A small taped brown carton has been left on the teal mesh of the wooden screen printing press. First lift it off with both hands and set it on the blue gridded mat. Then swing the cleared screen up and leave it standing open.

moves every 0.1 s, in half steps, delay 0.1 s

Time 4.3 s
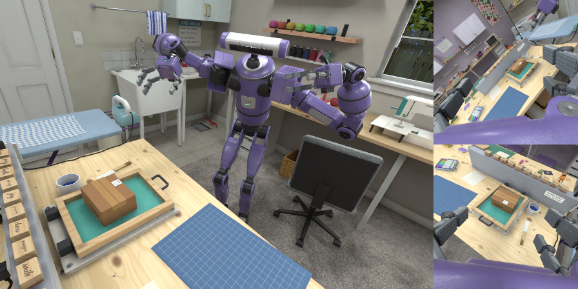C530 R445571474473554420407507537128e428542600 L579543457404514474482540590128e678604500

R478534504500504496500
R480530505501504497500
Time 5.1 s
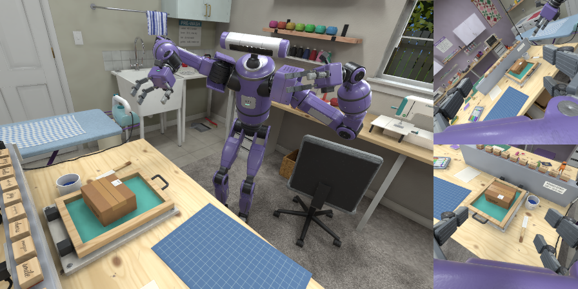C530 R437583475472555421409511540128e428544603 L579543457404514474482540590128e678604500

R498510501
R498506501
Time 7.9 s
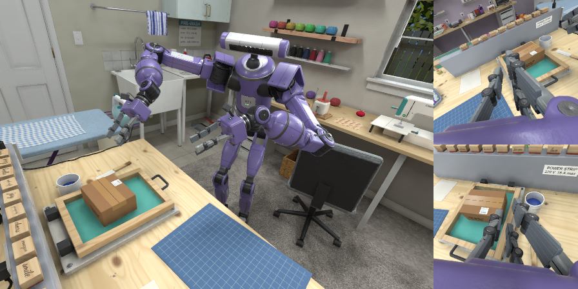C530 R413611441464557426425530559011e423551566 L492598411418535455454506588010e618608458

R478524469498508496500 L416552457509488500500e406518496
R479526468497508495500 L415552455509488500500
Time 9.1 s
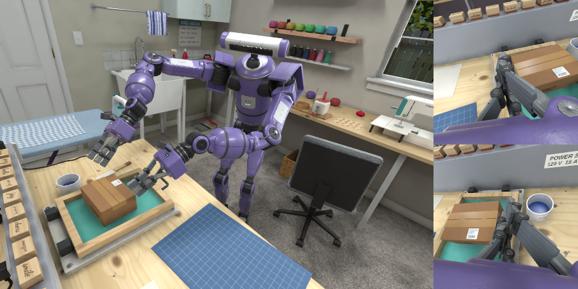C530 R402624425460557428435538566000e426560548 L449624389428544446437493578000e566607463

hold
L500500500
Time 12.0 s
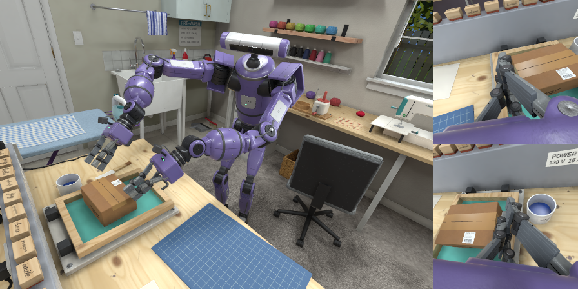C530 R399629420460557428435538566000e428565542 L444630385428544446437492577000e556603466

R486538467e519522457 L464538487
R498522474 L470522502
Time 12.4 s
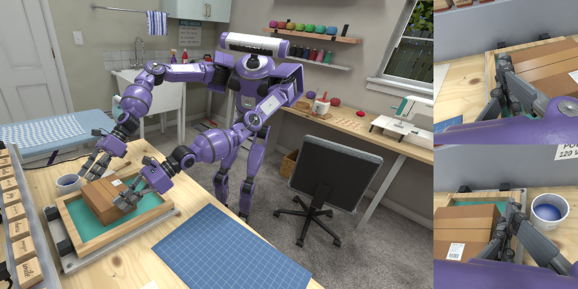C530 R396636414460557428435538566000e431568535 L438637383428544446437492578000e544596472

R513500489 L484500513
L487500511
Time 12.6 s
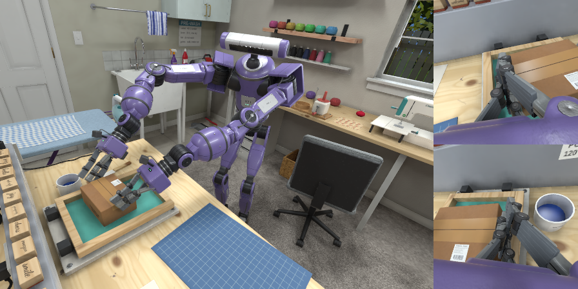C530 R398636413459557429435537567000e432569534 L436637384428544446437493577000e540594474

L488502508501500502500
R510502493
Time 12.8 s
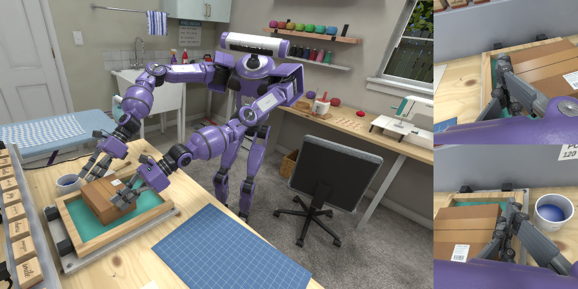C530 R398636413459557429435537567000e432569534 L435637385429544446437493577000e540593475

L491500509
hold
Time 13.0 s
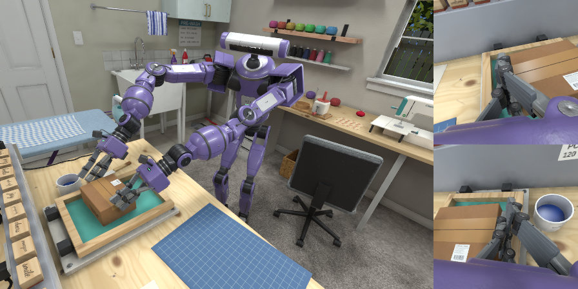C530 R398636413459557429435537567000e432569534 L435637385429544445437493577000e539593475

R510502493499498498500
L491500509
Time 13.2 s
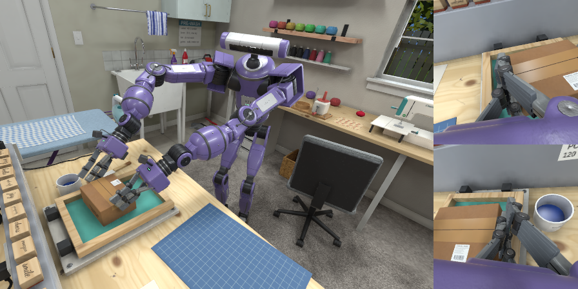C530 R398636413459557429435536567000e432568534 L435637385429544445436493577000e540593475

hold
hold
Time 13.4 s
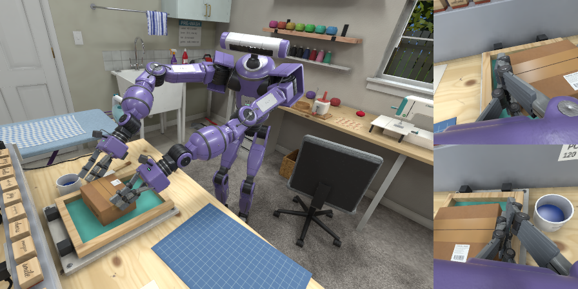C530 R398636413459557429435536567000e432568534 L435637385429544445436493577000e540593475

hold
hold
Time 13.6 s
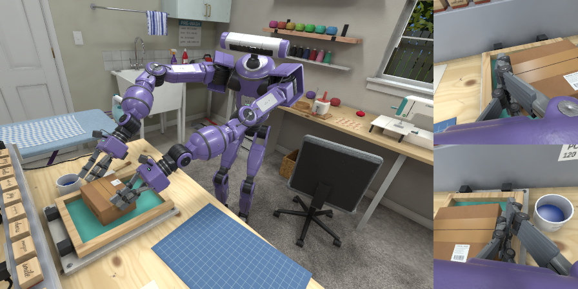C530 R398636413459557429435536567000e432568534 L435637385429544445436493577000e540593475

hold
hold
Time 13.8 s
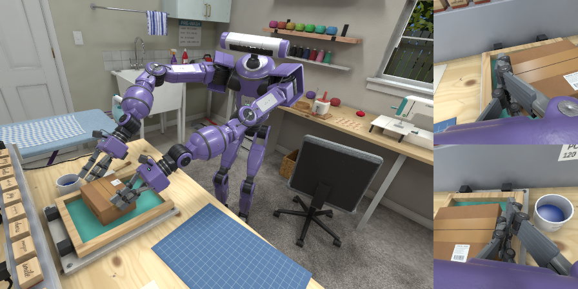C530 R398636413459557429435536567000e432568534 L435637385429544445436493577000e540593475

hold
hold
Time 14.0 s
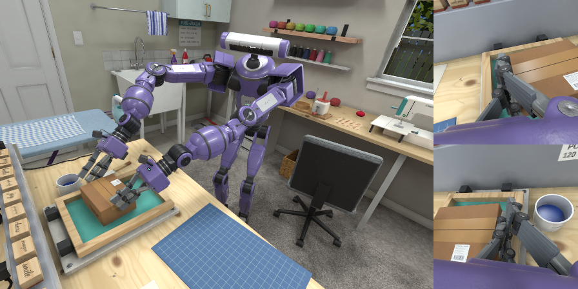C530 R398636413459557429435536567000e432568534 L435637385429544445436493577000e540593475

hold
hold
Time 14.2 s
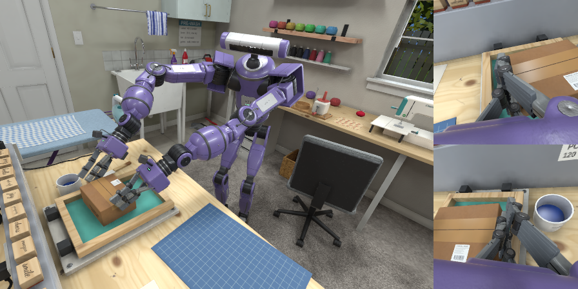C530 R398636413459557429435536567000e432568534 L435637385429544445436493577000e540593475

hold
hold
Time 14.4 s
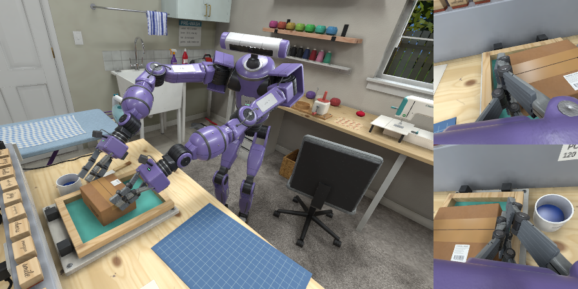C530 R398636413459557429435536567000e432568534 L435637385429544445436493577000e540593475

hold
R508494494 L492492506
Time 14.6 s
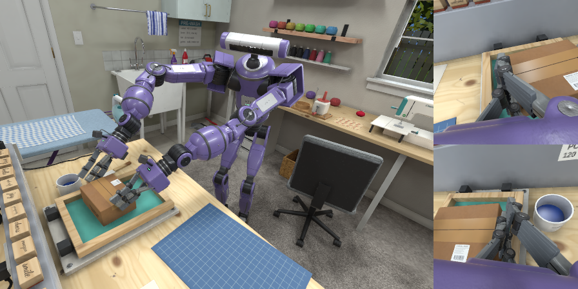C530 R398636413459557429435536567000e432568534 L435637385429544445436493577000e540593475

R508484494 L494482505
R508466494 L495464507
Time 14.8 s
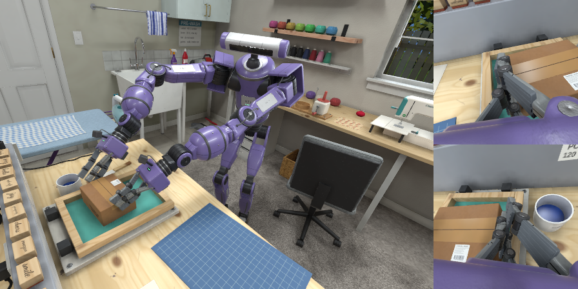C530 R397636413459558429435536567000e432568534 L435636385429544445437493577000e541594474

R511448495 L499452507
R520444495 L507448505
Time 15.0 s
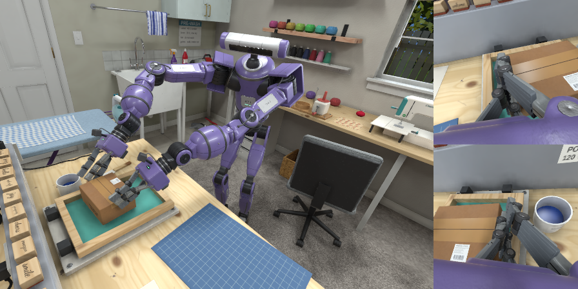C530 R397632413459558429435536567000e431565535 L435632385429544445436493577000e545595471

R530452492e501470502 L515454504
R528464488 L514468502
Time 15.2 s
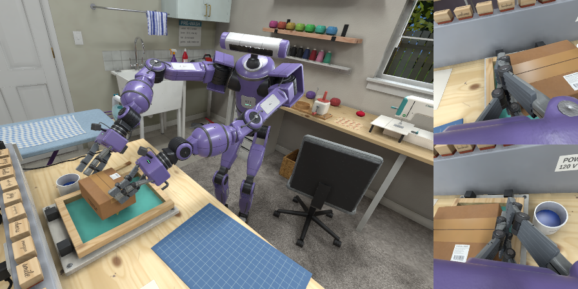C530 R399627413459557429435536567000e431562535 L437627384429544445436493577000e549596468

R522476491 L510480502
R515488495
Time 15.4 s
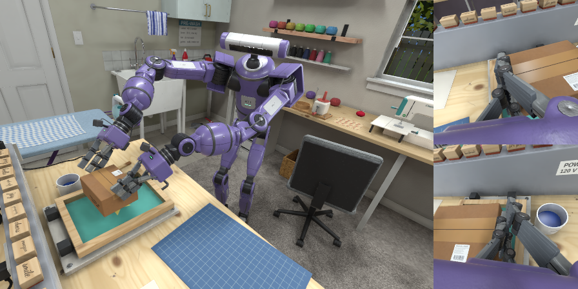C530 R401624412459558429435536567000e431561535 L439624384429544445436493577000e552597466

hold
L495496507
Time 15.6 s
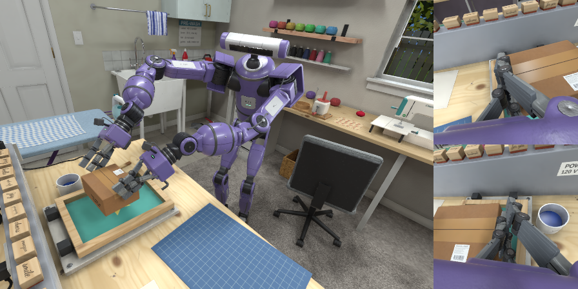C530 R402623412459558429435536567000e431561535 L439624384429544446437493577000e552597466

hold
hold
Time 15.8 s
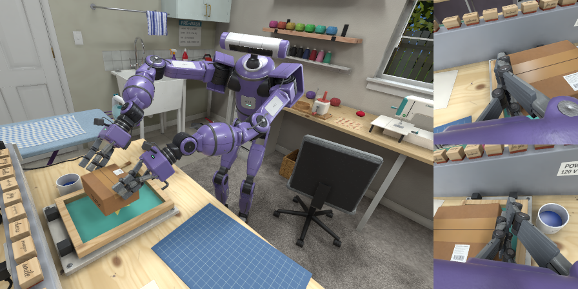C530 R402623412459557429435536567000e431561535 L439624384429544446437493577000e553597466

hold
hold
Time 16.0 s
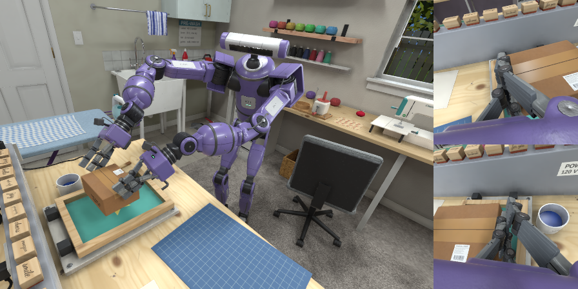C530 R402623412459557429435536567000e431561535 L440624384429544446437493577000e553597466

hold
hold
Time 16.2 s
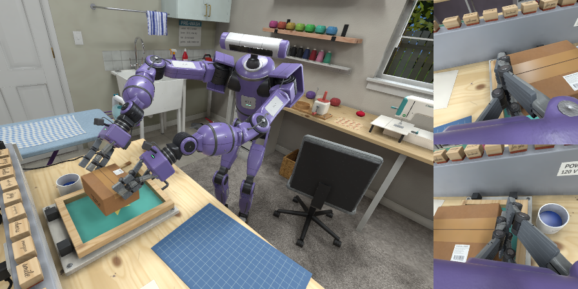C530 R402623412459557429435536567000e431561535 L439624384429544446437493577000e553597466

hold
hold
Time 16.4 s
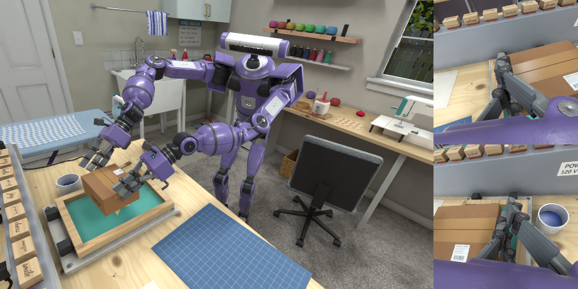C530 R402623412459557429435536567000e431561535 L440624384429544446437493577000e553597466

hold
hold
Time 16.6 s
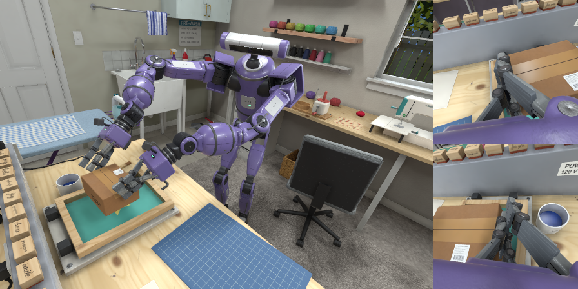C530 R402623412459557429435536567000e431561535 L439624384429544446437493577000e553597466

hold
hold
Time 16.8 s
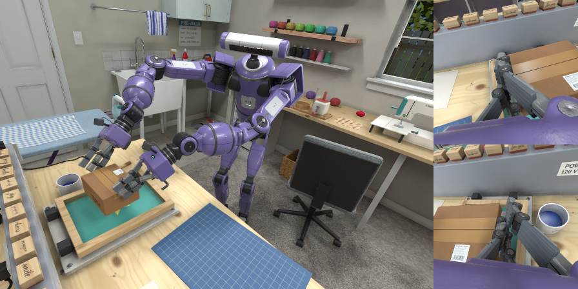C530 R402623412459557429435536567000e431561535 L439624384429544446437493577000e553597466

hold
hold
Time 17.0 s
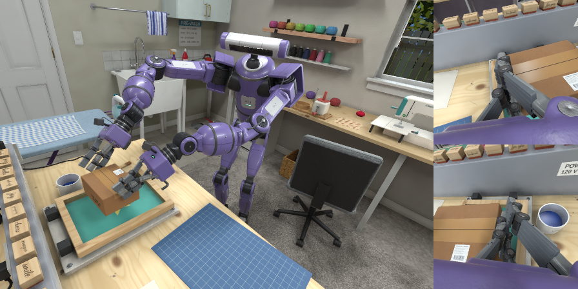C530 R402623412459557429435536567000e431561535 L439624384429544446437493577000e553597466

R518494491 L504496503e511498495
R529492486 L517496498501500502500
